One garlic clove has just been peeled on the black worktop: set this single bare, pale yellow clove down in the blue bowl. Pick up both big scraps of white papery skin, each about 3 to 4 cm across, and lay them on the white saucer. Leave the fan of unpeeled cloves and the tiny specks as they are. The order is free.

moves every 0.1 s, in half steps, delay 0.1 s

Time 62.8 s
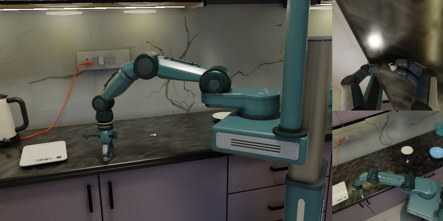C516 R439631535501600495494505600028t500478609i510520609m490521609e484540526

R509500489499460502500
R511498491499460502500
R509498492500460500500
R509498492500460500500
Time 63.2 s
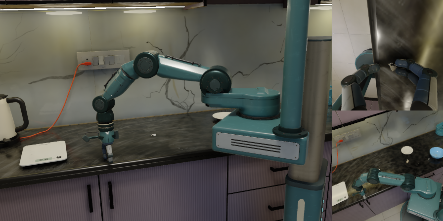C516 R441631533502600495464505593028t500478609i510520609m490521609e484539525

R511498494500460500500
R512498495500460500500
R512498495500460500500
R514498496500460500500
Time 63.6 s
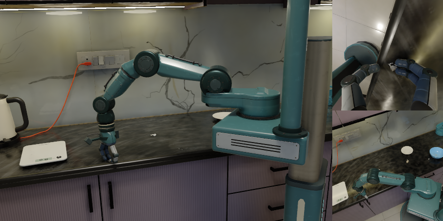C516 R442631531503600496437505578028t500478609i510520609m490521609e484537525

R514498496500460500500
R514498496500460500500
R514498496500460500500
R514498499500460500500
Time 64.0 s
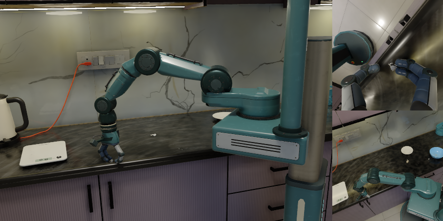C516 R445631530504600497416505555028t500478609i510520609m490521609e485536524

R513498501500460500500
R514500499500460500500
R513500501500460500500
R514498502500460500500
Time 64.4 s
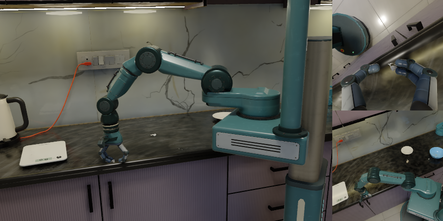C516 R447631530505600499404505527028t500478609i510520609m490521609e486534524

R516498503500464500500
R519498503500470500500
R520498502500482500500
R520498502
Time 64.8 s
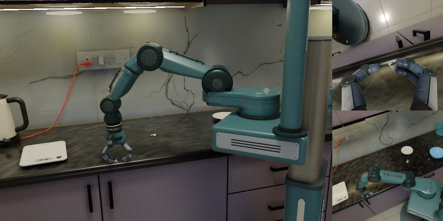C516 R450631531505600501400505502028t500478609i510520609m490521609e487532525

R513498501
hold
R500496500
R499492502
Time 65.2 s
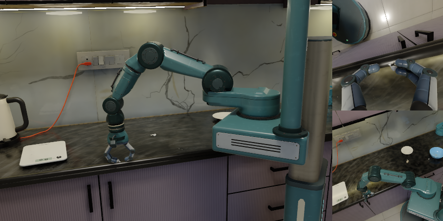C516 R452631531505600501400505501028t500478609i510520609m490521609e487531525

R500486500
R500480500499496502500
R500484500499474502500
R502490501500452500500
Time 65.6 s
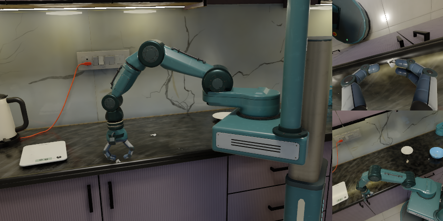C516 R451628531505600500400505497028t500478609i510520609m490521609e488529525

R500494500500434500500
R498494499500420500500
R497494500500410500500
R499496502500406500500
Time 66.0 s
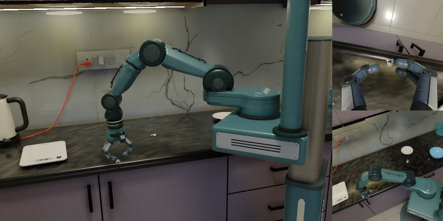C516 R451627531504600503416505446028t500478609i510520609m490521609e489529524

R500498500500404500500
R499498502500404500500
R497498500500408500500
R497498500500414500500
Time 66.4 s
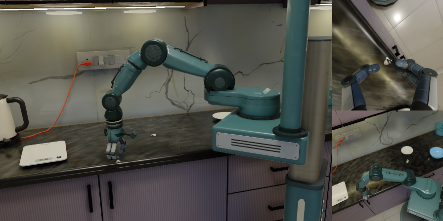C516 R450627531501600505473505404028t500478609i510520609m490521609e490529525

R500500500500426500500
R502500501500440500500
R503500500500466500500
R503498500
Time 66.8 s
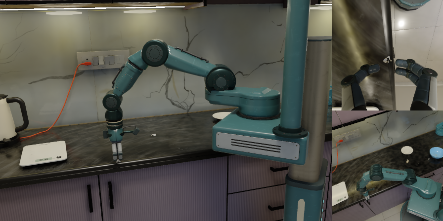C516 R449627531499600505524505403028t500478609i510520609m490521609e490529525

hold
hold
R500506500502500501500
R499516502504500501500
R500518503510500504500
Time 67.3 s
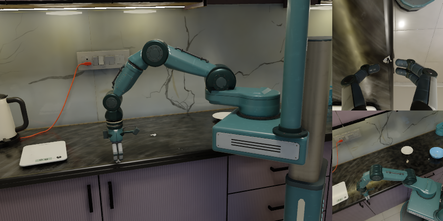C516 R449627531499600506525506403028t500478609i510520609m490521609e490529525

R502514501514500505500
R503508497510500504500
R503506497506500502500
hold
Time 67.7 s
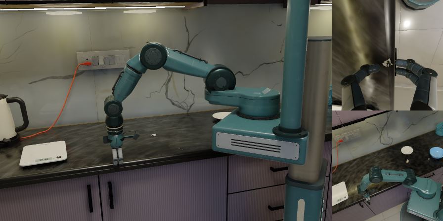C516 R448631531497599513525514404028t500478609i510520609m490521609e489531522

R504500498502500501500
hold
hold
hold
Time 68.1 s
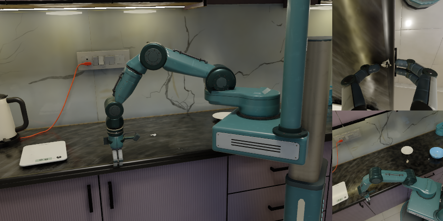C516 R449632530496599515525515404028t500478609i510520609m490521609e489531521

Rt500505499i500495500m500495500
hold
Rm500495500
Rt500503500i500495500m500495500
Ri500495500m500495500
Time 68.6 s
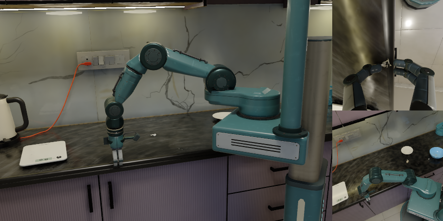C516 R449632530496599515525515404019t500483608i510516609m490517609e489531521

Rt500502500i500495500m500495500
Rt500503500i500495500m500495500
Rt500504500i500495500m500495500
Rt500504500i500495500m500495500
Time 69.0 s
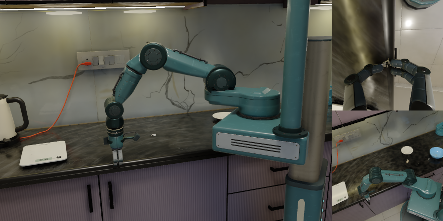C516 R449632530496599515525515404012t500485608i510511609m490511609e489531521

Rt500499500i500501500m500495500
Ri500501500m500497500
Rt500501499i500499499m500500499
hold
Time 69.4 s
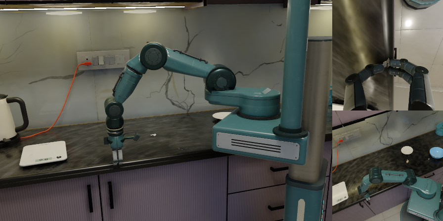C516 R449631530496599515525515404008t500486608i510510609m490507610e489531521

hold
hold
R502498501491500498500m500499500
R502498501481500494500
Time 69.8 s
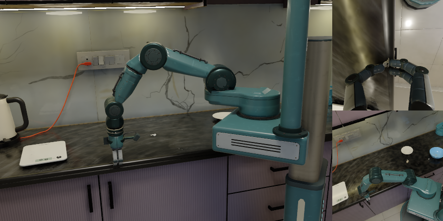C516 R449631530496599515525515404007t500487608i510509609m490508609e489531521

R503496503478500494500
R503494503480500496500
R500492506487500497500
R499492510493500499500
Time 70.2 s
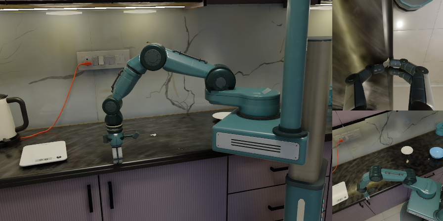C516 R449631530500600501525501403007t500487608i510509609m490508609e489533526

R498494514494500500500i500498500
R498494517496500499500
R498496520
R500496518t500501500
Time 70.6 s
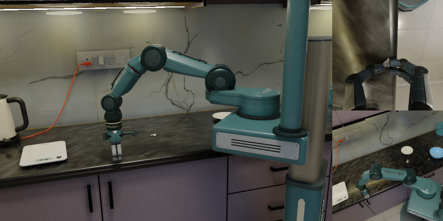C516 R448630533501600496526496403007t500487608i510509610m490508609e489534530

R499496510m500499499
Rt500501500
Rt500505500i500495500m500495500
hold
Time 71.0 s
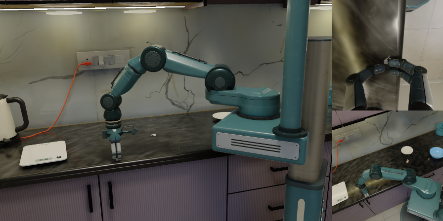C516 R447629535501600496525496403005t500488608i510508609m490507609e489534531

Rt500497501i500506500m500507501
R503498503502500501500t500487501i500515500m500515500
R505498504503500503500i500515500m500515500
R507498501i500510500m500510500
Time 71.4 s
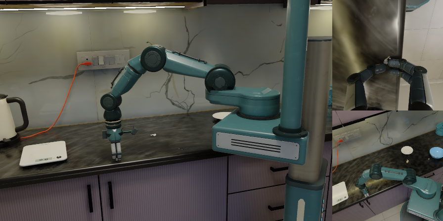C516 R447629536501600496525496403009t500487609i510510609m490510609e489534531

R507500498
hold
R504502498
R504504498
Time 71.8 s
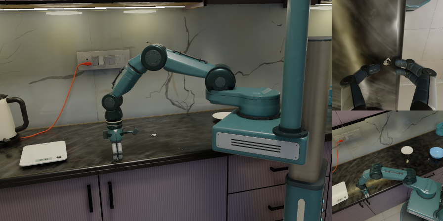C516 R448630535500600497526497403027t500478609i510520609m490520609e490533531

R503506497
R504504495498500499500
R504502495
R505500491
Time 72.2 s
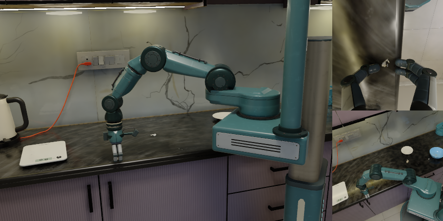C516 R448631535501600497525497403028t500478609i510520609m490520609e489534530

R506500487502500501500
R506500487
R508498485t500500499
R508498485
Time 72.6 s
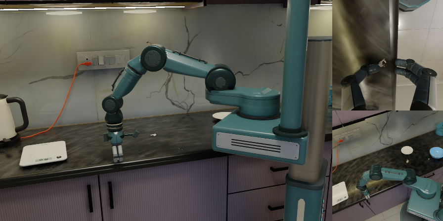C516 R449631532500600498525498403028t500478609i510520609m490520609e489533529

R506500487
R505500491
R504498493
Rt500500501
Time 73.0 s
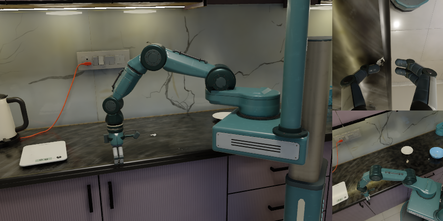C516 R450631529501600498526497403027t500478608i510520609m490520609e489533527

R503498500503500500500
R502498504511500502500
R502500507522500506500
R502502504527500508500
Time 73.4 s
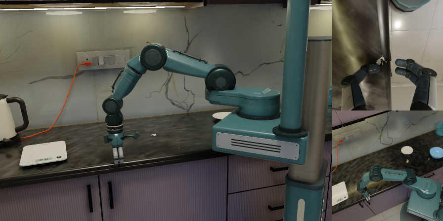C516 R449631530500600504525504403028t500478608i510520609m490520609e489532524

R502502501525500508500
R502500501516500506500
hold
hold
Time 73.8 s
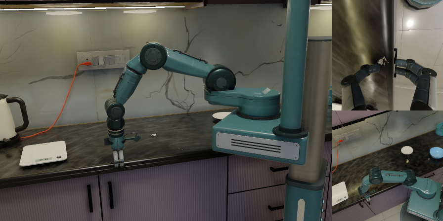C516 R449632530495598518525519405028t500478609i510520609m490520609e489531520

hold
R502494504
R502492510503500500500
R506494511
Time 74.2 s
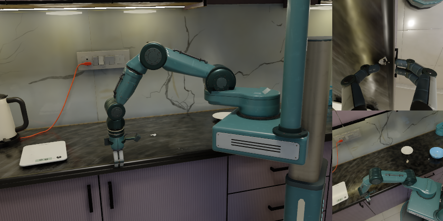C516 R449632531495598518525519405028t500478609i510520609m490520609e489531520

R509496508502500501500
R512498505502500501500
R513500503
hold
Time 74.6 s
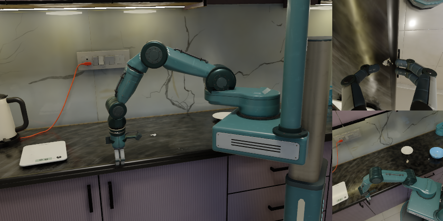C516 R450631532495598520525521405028t500478609i510520609m490520609e489530521

R504500501t500501500
R504500498t500501499i500499499m500499499
Rt500503500i500496500m500496500
R503500497t500501500i500499500m500499500
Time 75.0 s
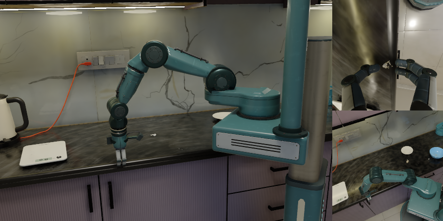C516 R451631532495598520525521405027t500479608i510520609m490520609e490530521

R504500495
Ri500499500m500499500
hold
hold
